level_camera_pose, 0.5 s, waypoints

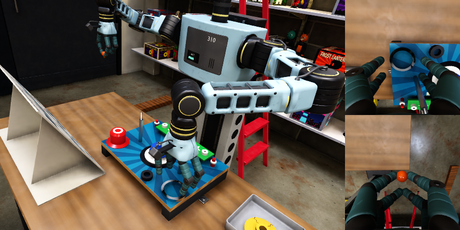R -263 313 1080, 0 100 0, -68 0 73, 16, tips 19 -17 131, 19 15 130, -19 6 128, -19 -6 128. L 53 431 450, 0 100 0, -69 0 73, 69, tips 19 42 130, 19 -43 131, -19 -43 131, -19 42 131. Base. Camera 534, 5 49 87, 99 -10 0
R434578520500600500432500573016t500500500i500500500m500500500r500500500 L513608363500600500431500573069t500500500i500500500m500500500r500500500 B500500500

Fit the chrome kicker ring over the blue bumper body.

R434578520500600500432500573000t500510496i494485494m500493497r500507497 L513618363500600500431500573070
